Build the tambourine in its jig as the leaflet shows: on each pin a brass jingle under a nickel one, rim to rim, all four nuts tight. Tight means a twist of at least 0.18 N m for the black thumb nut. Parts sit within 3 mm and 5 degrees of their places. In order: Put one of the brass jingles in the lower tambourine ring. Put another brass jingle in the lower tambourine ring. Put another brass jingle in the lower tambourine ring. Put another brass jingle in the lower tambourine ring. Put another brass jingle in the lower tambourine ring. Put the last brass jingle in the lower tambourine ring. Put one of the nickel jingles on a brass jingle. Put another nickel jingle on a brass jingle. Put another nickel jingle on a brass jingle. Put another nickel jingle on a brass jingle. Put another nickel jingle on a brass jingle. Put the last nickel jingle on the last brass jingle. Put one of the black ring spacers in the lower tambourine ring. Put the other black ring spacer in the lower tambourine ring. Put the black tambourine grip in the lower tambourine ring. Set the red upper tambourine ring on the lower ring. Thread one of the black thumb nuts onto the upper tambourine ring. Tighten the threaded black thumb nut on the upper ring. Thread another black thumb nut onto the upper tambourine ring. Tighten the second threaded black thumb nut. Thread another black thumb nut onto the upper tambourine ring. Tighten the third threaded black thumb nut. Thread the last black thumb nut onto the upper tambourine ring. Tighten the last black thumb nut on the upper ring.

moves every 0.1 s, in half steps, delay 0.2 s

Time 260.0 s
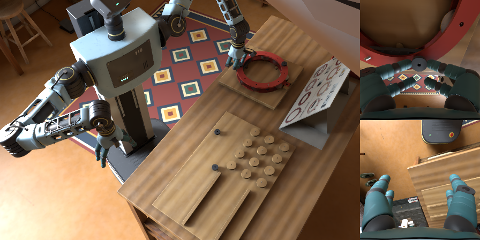C554 R422757406500600500579500561112t519434631i519566631m481566631r481434631e347722403 L547797541501600500435501424022t519518609i519480610m481484607r481516607e507689584

L523502507500664500500
L524500503500664500500t500499499
L523500497500664500500i500503498
L521500493500664498500
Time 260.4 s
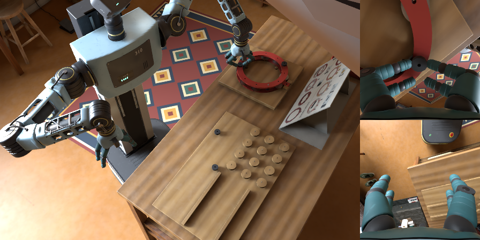C554 R422757406500600500579500561112t519434631i519566631m481566631r481434631e347722403 L550797543500600499400500502022t519518610i519480610m481484607r481516607e507691586

L518500486500664498500
L515500482500664498500i500503498
L509500479500664500500
L503500478500664500500
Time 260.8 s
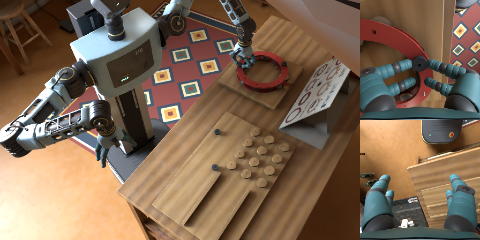C554 R422757406500600500579500561112t519434631i519566631m481566631r481434631e347722403 L554797541500600499438501579022t519518609i519480609m481484607r481516607e508695587

L497500477500664500500i500504498
L493500477500664500500t500498499
L487500478500664500500
L482500481500664500500
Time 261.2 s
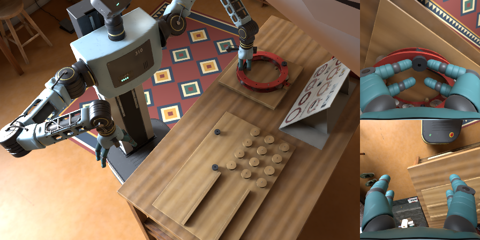C554 R422757406500600500579500561112t519434631i519566631m481566631r481434631e347722403 L555797538499600499521501598022t519518609i519480609m481484607r481516607e511698587

L478500485500662500500e516524500
L475500491500662500500i500504498
L473500494498662500500
L472500500500664500500
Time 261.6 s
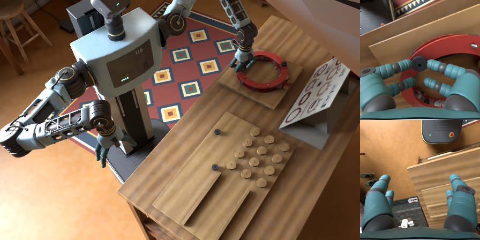C554 R422757406500600500579500561112t519434631i519566631m481566631r481434631e347722403 L553797534499600500589501546021t519518609i519480609m481484607r481516607e512700587

L473498506500664500500t500497499
L474498511500656500500
L483498510500614500500
L489500507500568500500
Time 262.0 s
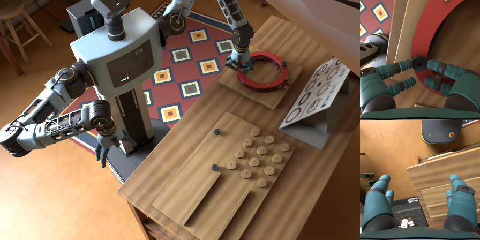C554 R422757406500600500579500561112t519434631i519566631m481566631r481434631e347722403 L549797534499600501592501461021t519518609i519481609m481484607r481516607e510700588

Lt500497498i500505497
L495500503
hold
hold
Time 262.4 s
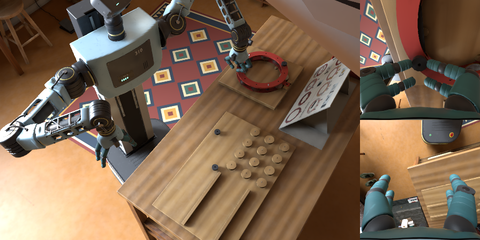C554 R422757406500600500579500561112t519434631i519566631m481566631r481434631e347722403 L547797535500600501570501428021t519518609i519480609m481484607r481516607e509699588

Lt500504498i500500497m500494500r500506500
Lt500507499i500497499m500492502r500508502
Lt500507499i500496499m500492502r500508502
Lt500504501i500496501
hold
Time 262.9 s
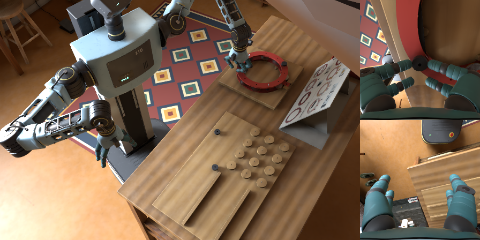C554 R422757406500600500579500561112t519434631i519566631m481566631r481434631e347722403 L547797535500600501569501428025t519521608i519479608m481480608r481520608e509699588

Li500498501
L500500502500492500500
L504498499500450500500
L511496495500402500500
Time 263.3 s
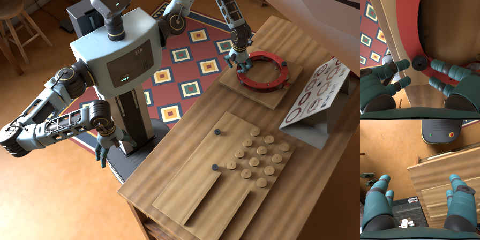C554 R422757406500600500579500561112t519434631i519566631m481566631r481434631e347722403 L547797535500600501569501428033t519525609i519476609m481476609r481524609e509699588

L517496494500362500500
L521498497500344500500e530524490
L522500501500338500500e527524492
L524500505500336500500
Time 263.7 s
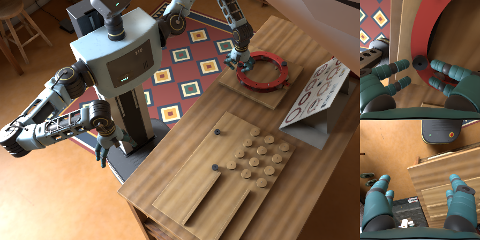C554 R422757406500600500579500561112t519434631i519566631m481566631r481434631e347722403 L549796534499600501595501470033t519525609i519475609m481476609r481524609e510699588

L522500513500334498500
L520500517500334498500
L515502522500334500500
L511502524500334500500
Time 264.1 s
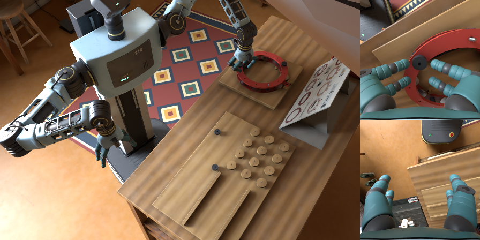C554 R422757406500600500579500561112t519434631i519566631m481566631r481434631e347722403 L553796534499600500583501555033t519525609i519475609m481476609r481524609e511700588

L506500527500334500500
L500500528500334500500
L494500527500334500500
L488500527500336500500
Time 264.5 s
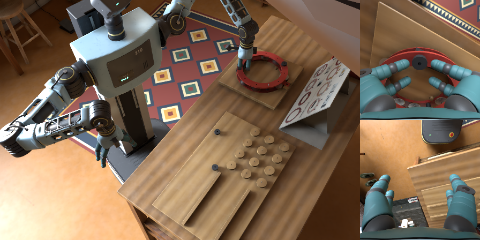C554 R422757406500600500579500561112t519434631i519566631m481566631r481434631e347722403 L555796538500600499509501600033t519525609i519475609m481476609r481524609e510698587

L483500524500336500500e501492494
L479500521500336500500
L476502515500334500500
L472502510500334500500
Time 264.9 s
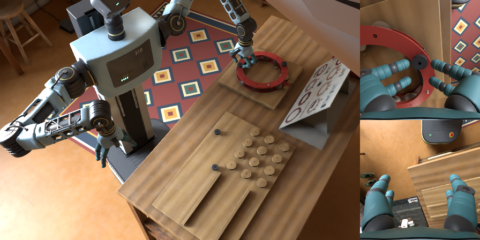C554 R422757406500600500579500561112t519434631i519566631m481566631r481434631e347722403 L554796542500600499428501570033t519525609i519475609m481476609r481524609e508695587

L471502504500334500500
L472500500500334500500
L475500492500334500500
L475500489500334500500
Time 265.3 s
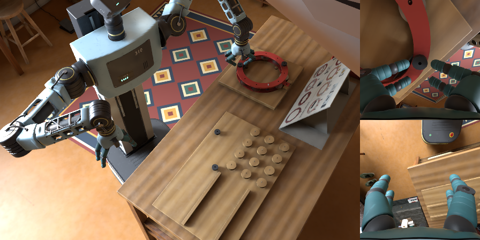C554 R422757406500600500579500561112t519434631i519566631m481566631r481434631e347722403 L550796543501600500401501488033t519525609i519475609m481476609r481524609e506691586

L480500483500334500500
L484502482500334500500
L489504478500334500500e533508480
L495506477500342500500
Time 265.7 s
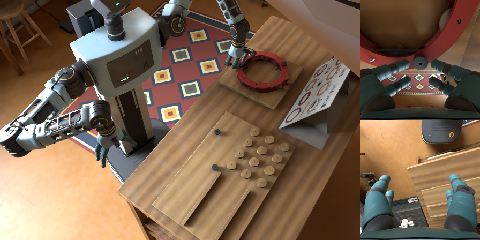C554 R422757406500600500579500561112t519434631i519566631m481566631r481434631e347722403 L547796541501600501448501415033t519525609i519475609m481476609r481524609e507688583

L496506483500384500500
hold
L498502498500472500500
L498502502
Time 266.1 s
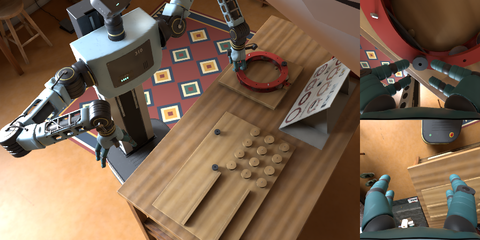C554 R422757406500600500579500561112t519434631i519566631m481566631r481434631e347722403 L546797537500600501522501403033t519525609i519475609m481476609r481524609e509687581

hold
hold
Lt500495500i500505500m500505500r500495500
hold
Lt500495500i500505500m500505500r500495500
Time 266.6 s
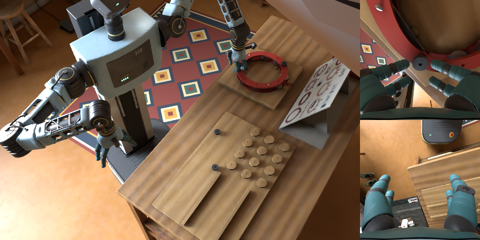C554 R422757406500600500579500561112t519434631i519566631m481566631r481434631e347722403 L546797537500600501530501404033t519525609i519475609m481476609r481524609e510687580

Lt500499499i500501499m500501499r500499499
Lt500498499i500503498m500503498r500497498
Lt500496498i500506497m500505497r500495497
L497500504500508500500t500496498i500506497m500506497r500494497
L496500512500550500500t500496498i500506497m500505498r500495498
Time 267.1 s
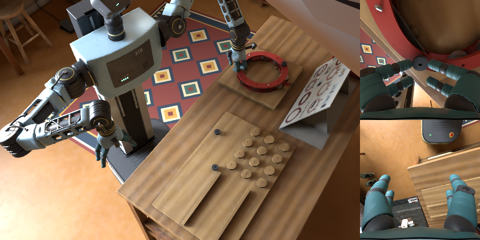C554 R422757406500600500579500561112t519434631i519566631m481566631r481434631e347722403 L546797537500600501529501404023t519520609i519480609m481481608r481519608e510687580

L498500518500598500500t500495498i500506497m500504499r500496499
L501500524498638498500
L504500527498656500500
L508500527500664500500t500497499i500505498m500499501r500501501
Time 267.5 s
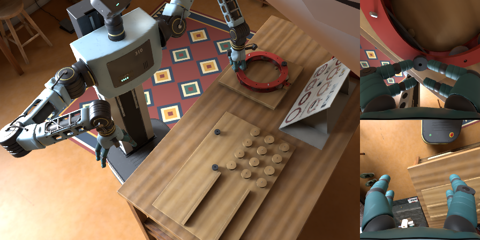C554 R422757406500600500579500561112t519434631i519566631m481566631r481434631e347722403 L546797538500600501510501401020t519519608i519482608m481487606r481513606e509687581

L513500524500666500500i500504499m500498502r500502502
L518500519500666500500t500498499i500503499m500497502r500503502
L522500515500666500500i500502499m500497502r500503502
L523502509500666500500t500499499m500497501r500503501
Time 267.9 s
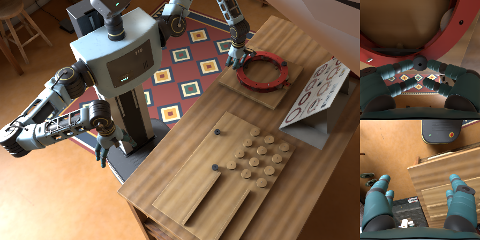C554 R422757406500600500579500561112t519434631i519566631m481566631r481434631e347722403 L547797541501600500432501427021t519518609i519482609m481487606r481513606e507689584

L524502503500666500500i500502499
L523502497500666500500
L521500491500666500500t500497499i500504498m500501499r500499499
L518500486500666500500t500496498i500505497m500503498r500497498
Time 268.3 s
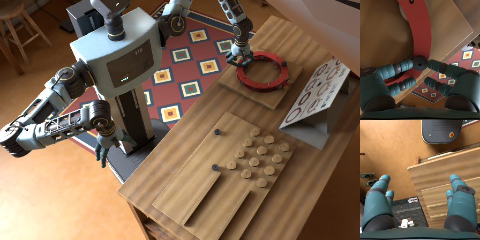C554 R422757406500600500579500561112t519434631i519566631m481566631r481434631e347722403 L551797543500600500400500507021t519519609i519481609m481484608r481516608e507692586

L515500482500668500500i500506497
L509500479500668500500m500502499r500498499
L503500476498666500500i500505497
L497502477498666500500t500498499i500504498m500499501r500501501
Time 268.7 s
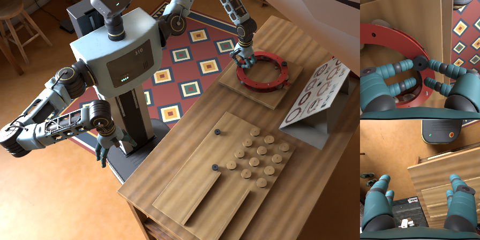C554 R422757406500600500579500561112t519434631i519566631m481566631r481434631e347722403 L554797541500600499443500582021t519518609i519481609m481486607r481514607e509696587

L493500477498666500500i500503498m500498501r500502501
L487500480500666498500i500503499
L482500481500666498500t500499499i500502499m500498501r500502501
L478500485500666498500i500503499
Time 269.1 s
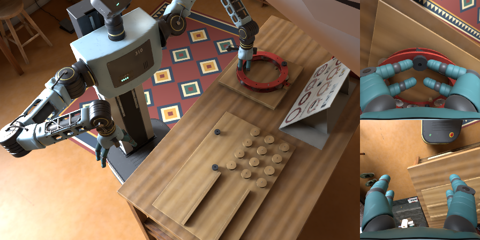C554 R422757406500600500579500561112t519434631i519566631m481566631r481434631e347722403 L555797537499600499529501596021t519518609i519481609m481486607r481514607e511699587

L475500491500666500500t500498499i500504498m500500501r500500501
L472502496500666500500i500505497m500502499r500498499
L471502502500666500500t500496498e508516501
L473500508500666500500i500505497m500502499r500498499
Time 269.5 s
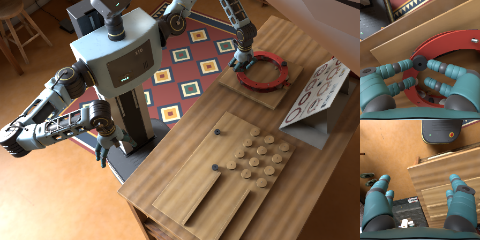C554 R422757406500600500579500561112t519434631i519566631m481566631r481434631e347722403 L552797534499600500593501538021t519519609i519481609m481484608r481516608e511700587

L474500513500658500500i500505498
L480500511500616500500t500497499i500504498m500500501r500500501
L487500506500568500500t500498499m500499501r500501501
Li500503499m500498501r500502501
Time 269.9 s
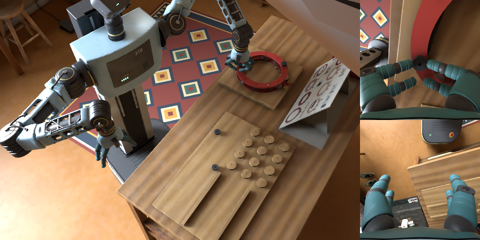C554 R422757406500600500579500561112t519434631i519566631m481566631r481434631e347722403 L548797534500600501588501452020t519518609i519481609m481486607r481514607e510699588

Li500502499
Lt500499500m500498501r500502501
hold
L497502504i500502499
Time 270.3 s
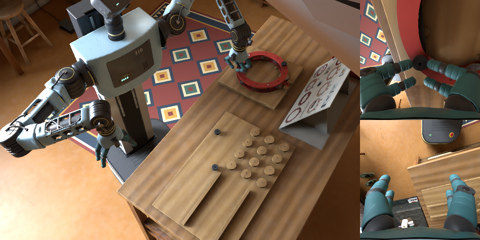C554 R422757406500600500579500561112t519434631i519566631m481566631r481434631e347722403 L547797535500600501570501428021t519519609i519481609m481485608r481515608e509699588

Li500501500m500501500r500499500
Lt500501499i500499500m500500499r500500499
Lt500503500i500497500m500497500r500503500
Lt500505500i500495500m500495500r500505500
Lt500506501i500494501m500492501r500508501
L498500502t500504500i500497500
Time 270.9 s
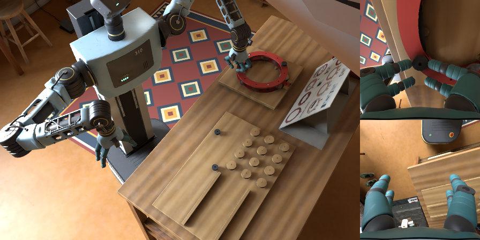C554 R422757406500600500579500561112t519434631i519566631m481566631r481434631e347722403 L547797535500600501570501428025t519521609i519479609m481483608r481517608e509699588

Lt500501500
L500500502500492500500r500502501
L504498499500450500500
L511496493500402500500m500499501
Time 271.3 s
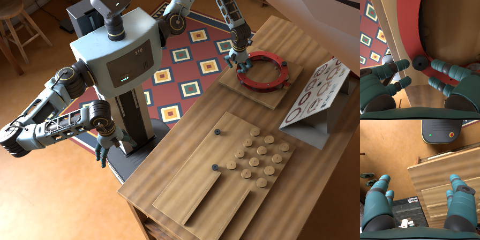C554 R422757406500600500579500561112t519434631i519566631m481566631r481434631e347722403 L547797535500600501570501428034t519525610i519475610m481476609r481524609e509699588

L517496492500364500500
L523498495500344500500
L524500501500338500500
L523500507500336500500e526520489
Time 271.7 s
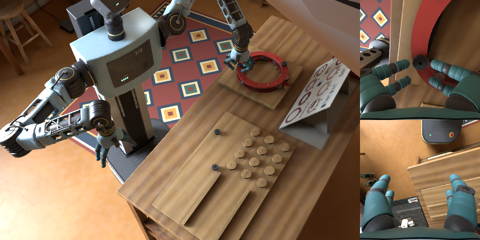C554 R422757406500600500579500561112t519434631i519566631m481566631r481434631e347722403 L549796534499600501595501470033t519525610i519475609m481475610r481525610e510699588

L523500511500336498500e521518493
L520500517500334498500
L515500520500334500500
L511502526500334500500
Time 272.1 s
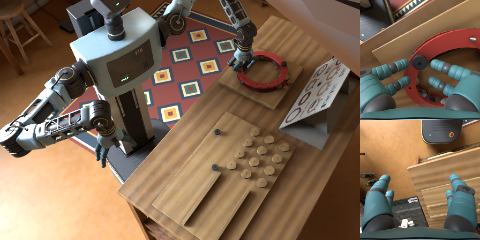C554 R422757406500600500579500561112t519434631i519566631m481566631r481434631e347722403 L553796534499600500584501555033t519525610i519475609m481475610r481525610e511700587

L506500527500334500500
L500502528500334500500
L494500527500334500500
L488500527500334500500
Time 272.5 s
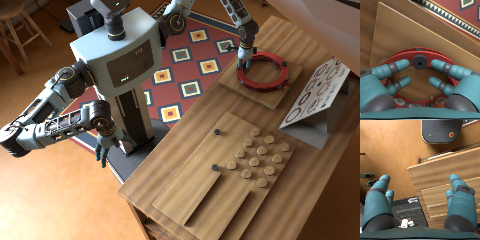C554 R422757406500600500579500561112t519434631i519566631m481566631r481434631e347722403 L555796538499600499509501600033t519525610i519475609m481475610r481525610e510698587

L483500524500336500500
L479502521500336500500
L476502515500334500500
L472500510500334500500e506490489
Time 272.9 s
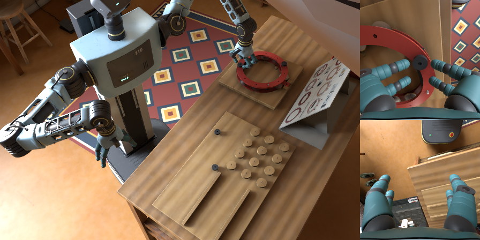C554 R422757406500600500579500561112t519434631i519566631m481566631r481434631e347722403 L554796542500600499428501569033t519525610i519475609m481475610r481525610e508695587

L471500504500334500500
L472500500500334500500
L475500494500334500500
L475502489500334500500
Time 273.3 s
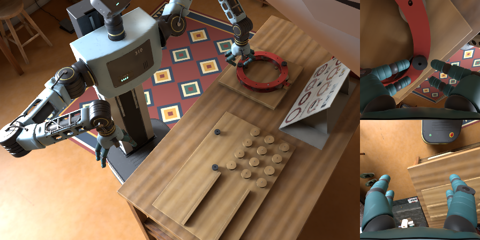C554 R422757406500600500579500561112t519434631i519566631m481566631r481434631e347722403 L550796543501600500401501487033t519525610i519475609m481475610r481525610e506691586

L480502483500334500500
L485502480500334500500
L489504478500334500500
L495506479500344500500
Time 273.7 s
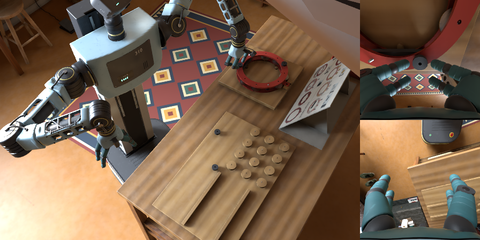C554 R422757406500600500579500561112t519434631i519566631m481566631r481434631e347722403 L547796541501600501448501415033t519525610i519475609m481475610r481525610e507688583

L496506483500384500500
hold
hold
hold
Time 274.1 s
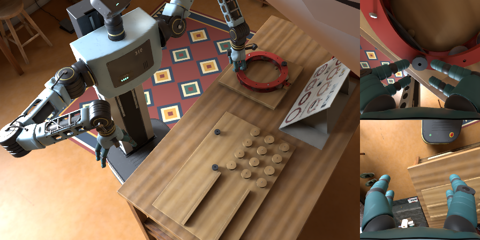C554 R422757406500600500579500561112t519434631i519566631m481566631r481434631e347722403 L546797537500600501522501403033t519525610i519475609m481475610r481525610e510686580

hold
hold
Lt500496499i500505499m500504499r500496499
hold
Lt500495500i500505500m500504500r500495500
